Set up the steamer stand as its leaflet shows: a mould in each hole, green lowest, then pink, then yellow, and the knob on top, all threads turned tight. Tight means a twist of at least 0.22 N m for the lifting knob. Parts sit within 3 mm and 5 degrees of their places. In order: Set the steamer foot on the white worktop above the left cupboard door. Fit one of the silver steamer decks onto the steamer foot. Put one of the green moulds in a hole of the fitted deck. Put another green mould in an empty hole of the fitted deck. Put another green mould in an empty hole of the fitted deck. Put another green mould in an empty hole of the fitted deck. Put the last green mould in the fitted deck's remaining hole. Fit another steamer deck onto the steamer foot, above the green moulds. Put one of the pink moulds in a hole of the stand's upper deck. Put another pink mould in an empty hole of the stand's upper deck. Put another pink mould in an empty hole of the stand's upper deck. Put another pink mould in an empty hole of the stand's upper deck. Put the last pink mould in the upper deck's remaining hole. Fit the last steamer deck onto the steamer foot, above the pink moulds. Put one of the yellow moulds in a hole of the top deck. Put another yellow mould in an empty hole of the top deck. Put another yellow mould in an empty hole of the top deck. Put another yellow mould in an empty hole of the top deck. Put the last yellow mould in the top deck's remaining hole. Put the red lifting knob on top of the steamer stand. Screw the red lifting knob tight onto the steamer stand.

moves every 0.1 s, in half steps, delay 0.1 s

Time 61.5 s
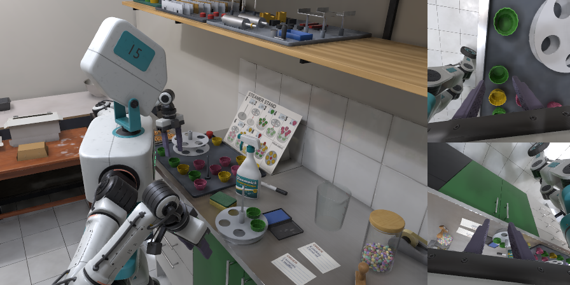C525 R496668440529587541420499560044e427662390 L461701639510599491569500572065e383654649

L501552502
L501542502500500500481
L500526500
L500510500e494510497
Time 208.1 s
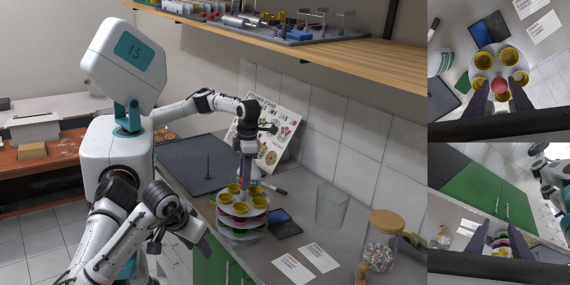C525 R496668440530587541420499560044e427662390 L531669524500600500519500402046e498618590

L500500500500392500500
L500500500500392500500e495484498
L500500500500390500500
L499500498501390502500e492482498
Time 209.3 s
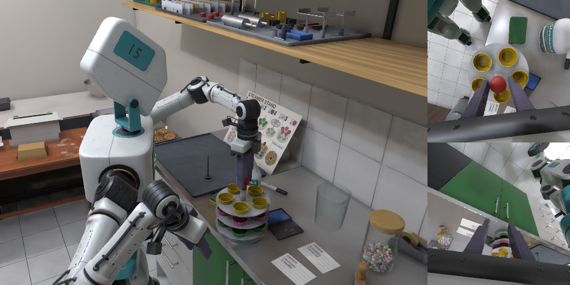C525 R496668440530587541420499560044e427662390 L531669524500600500545500589046e493607589

L500500500500390500500e488480495
L500500500500390500500
L500500500500392500500e486478492
L499500498498392501500
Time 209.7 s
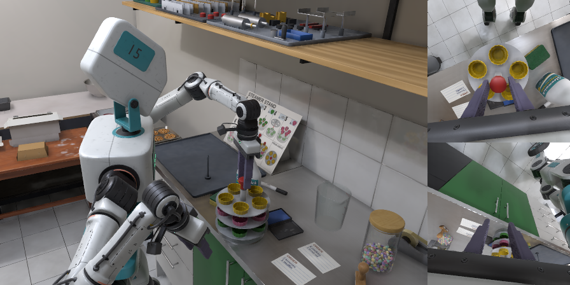C525 R496668440530587541420499560044e427662390 L531669524500600501464500593046e491603587

L499500498498392501500e485476490
L500500500500392500500
L500498500500400500478
L500498500500438500500
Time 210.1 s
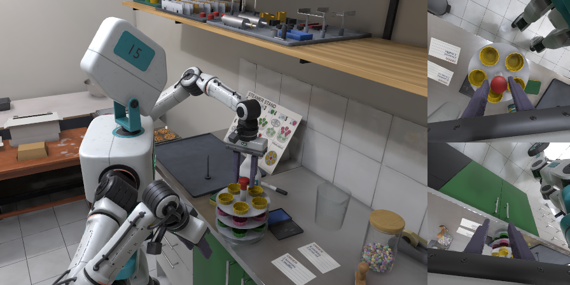C525 R496668440530587541420499560044e427662390 L531669524500600500407500537046e488598585

L500498500500478500500
hold
hold
hold
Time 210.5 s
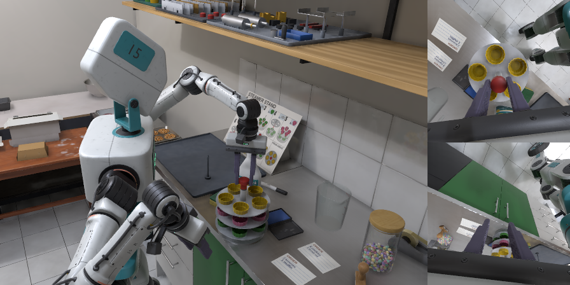C525 R496668440529587541420499560044e427662390 L531669524500600500402500520037e487596584

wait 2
L501498502500546500500e502504504
L501498502500592500500
L501498502500608500500
L500498500500608500500e513520511
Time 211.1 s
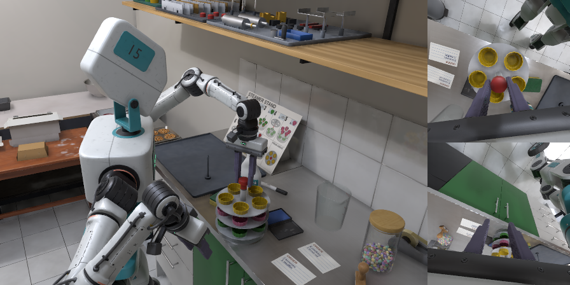C525 R496668440529586541420499560044e427662390 L531669524500600500420500560037e488598585

L500498500500608500500
L501498502500610500500e512520509
L501498502498610501500
L501498502500608500500e510518506
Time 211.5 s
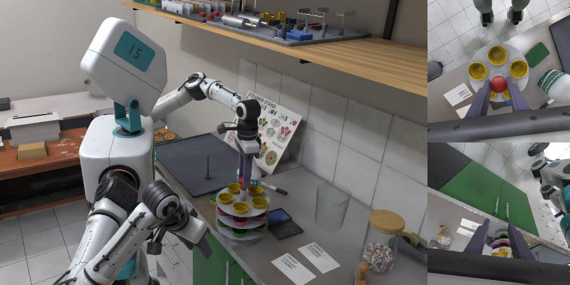C525 R496668440530586541420499560044e427662390 L531669524500600500491500600037e491603587

L501498502500608500500
L501498502500608500500
L501498502500608500500e507516508
L501498502498608501500
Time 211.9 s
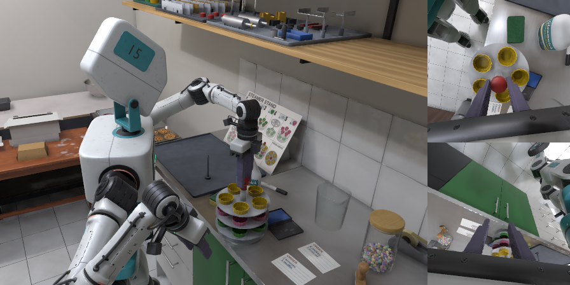C525 R496668440530586541420499560044e427662390 L531669524500600500567500574037e494608589

L501498502498608501500
L501498502498608501500e506514503
L501498502500608500500
L501498502500610500500
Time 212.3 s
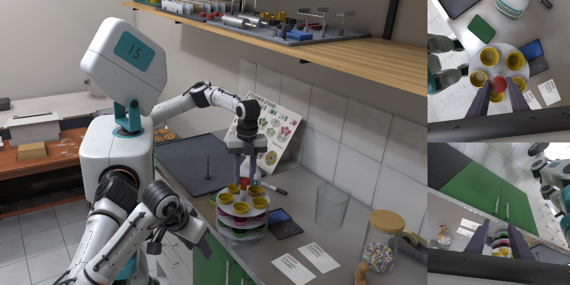C525 R496668440530586541420499560044e427662390 L531669524500600500600500501037e495612589

L501498502500610500500e505514502
L501498502500608500500
L501498502500608500500
L501498502500608500500e504510500
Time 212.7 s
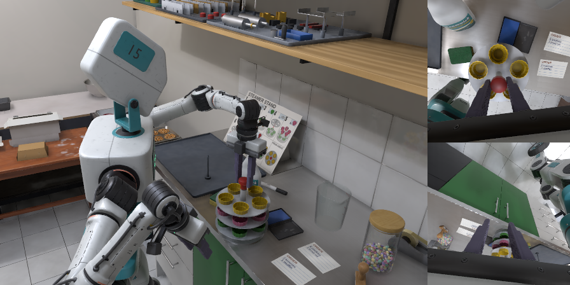C525 R496668440529586541420499560044e427662390 L531669524500600500568500427037e497615590

L501498502500608500500
L501498502500610500500
L501498502500610500500e504510498
L501498502500608500500
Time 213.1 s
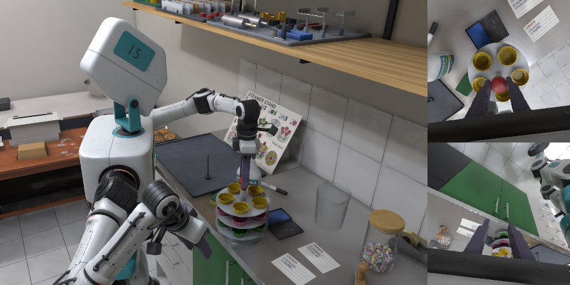C525 R496668440530586541420499560044e427662390 L531669524500600500492500400037e498619590

L501498502500608500500
L501498502500602500510e503506496
L501496502500564500500
L501496502500524500500
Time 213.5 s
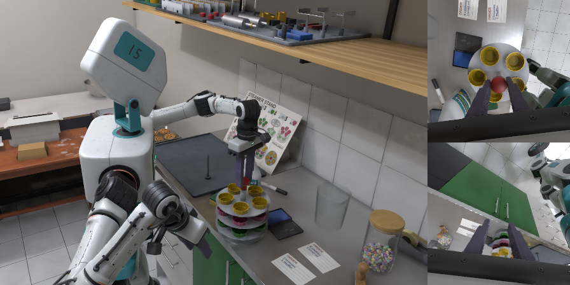C525 R496668440529586541420499560044e427662390 L531669524500600500425500433037e499621589

hold
L499500498
hold
hold
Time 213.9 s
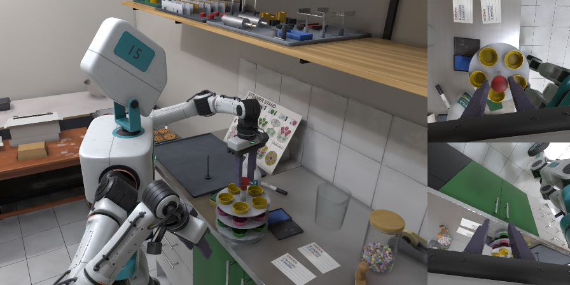C525 R496668441530587541420499560044e427662390 L531669524500600500422500437047e499621589

hold
hold
L500500500500458500500
L500500500500414500500
L500500500500400500500e496486502
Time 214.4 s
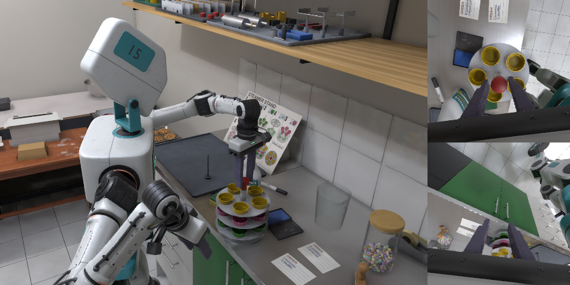C525 R496668440529587541420499560044e427662390 L531669524500600500438500421047e499621589

L500500500500400500500
L500498500500398500500
L500500500500398500500e496486500
L501500502500400500500
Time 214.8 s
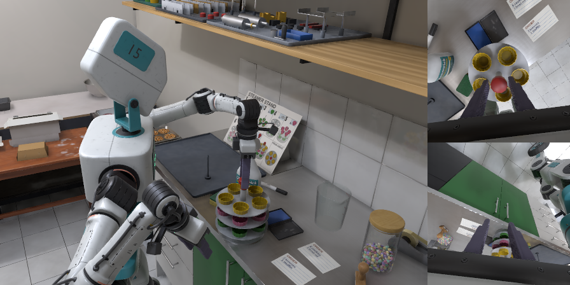C525 R496668440529587541420499560044e427662390 L531669524500600500511500401047e498619590

L500500500500400500500
L500500500501398502500e494484497
L500500500501398502500
L500498500500400500500
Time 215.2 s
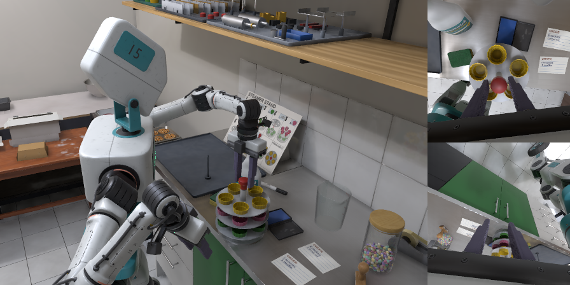C525 R496668440529587541420499560044e427662390 L532669524500600500577500436047e497615590

L500500500500400500500e494484501
L500500500500400500500
L499500498500400500500
L500500500500398500500e492484498
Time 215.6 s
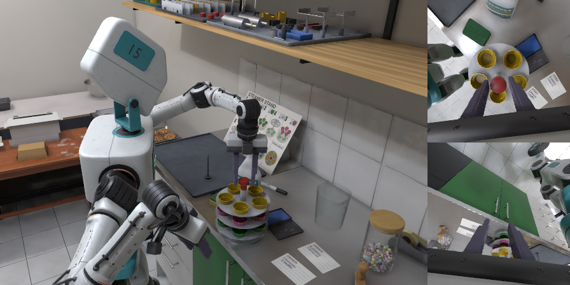C525 R496668440530587541420499560044e427662390 L531669524500600500600500507047e496612590

L500500500500398500500
L500498500500400500500e491482496
L498500501501400502500
L500500500500400500500e491480496
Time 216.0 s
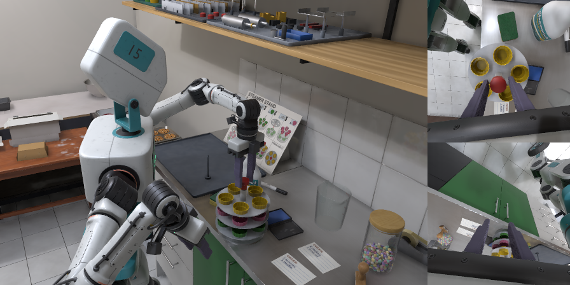C525 R496668440529587541420499560044e427662390 L531669524500600500566500575047e494609589

L500500500500400500500
L500498500500398500500
L500500500500398500500e488480495
L500500500500400500500
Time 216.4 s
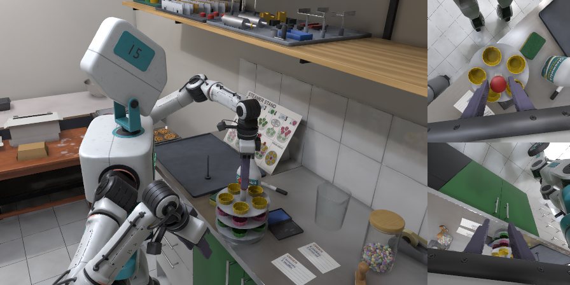C525 R496668440530587541420499560044e427662390 L531669524500600500495500600047e492605588

L499500498500400500500e487480493
L500500500500400500500
L500500500500400500500e485478492
L500500500500400500500
